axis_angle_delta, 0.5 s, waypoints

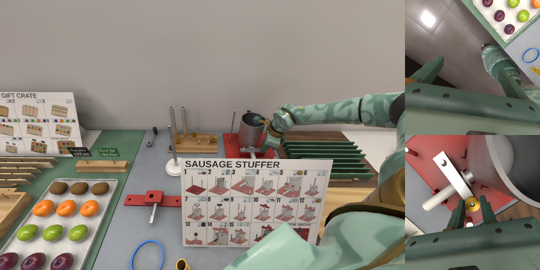R 412 -526 73, 22 -1 -98, 64 -76 15, 29. L 301 442 343, 1 0 -100, 0 -100 0, 110. Base. Camera 117 -41 624, 63 -36 -69, -49 -87 0

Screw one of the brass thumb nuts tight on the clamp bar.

right position: -0.3 0.3 -0.1; rotation: 0.22 0.00 -0.98 68.2; gripper: 1.8
left position: 0.0 0.0 0.0
base: 0.0 0.0 0.0
